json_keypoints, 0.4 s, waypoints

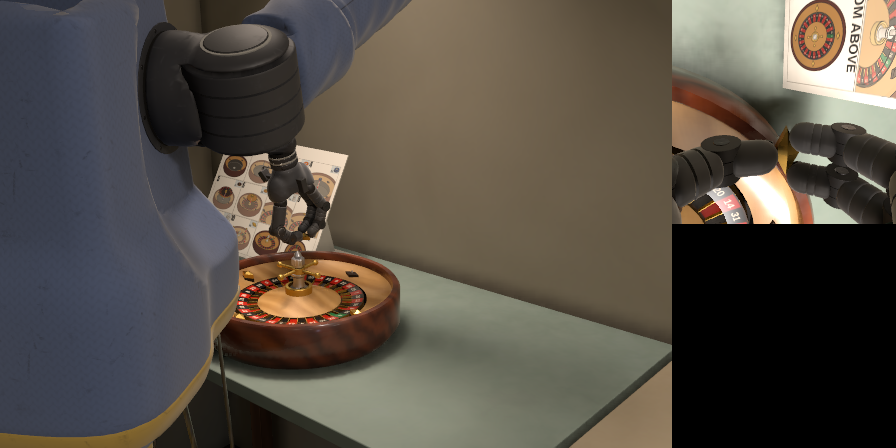R 804 -100 114, 22 -14 -97, 81 -52 26, 7, tips 0 -16 158, 15 13 160, -15 13 160. Base. Camera -891 -573 716, 93 22 -31, 22 -97 -3
{"arm": {"points": [777.7, -83.8, 230.5, 793.0, -93.2, 111.1, 814.6, -107.0, 117.9], "thumb": [0.0, -15.9, 158.3], "index": [15.2, 13.0, 160.2], "middle": [-15.2, 13.3, 160.4]}, "base": [0.0, 0.0, 0.000]}

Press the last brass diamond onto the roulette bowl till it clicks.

{"arm": {"points": [727.1, -186.6, 224.1, 749.8, -200.6, 106.6, 765.9, -210.7, 112.7], "thumb": [0.0, -13.1, 157.2], "index": [15.2, 11.0, 158.6], "middle": [-15.2, 10.2, 158.6]}, "base": [0.0, 0.1, 0.000]}
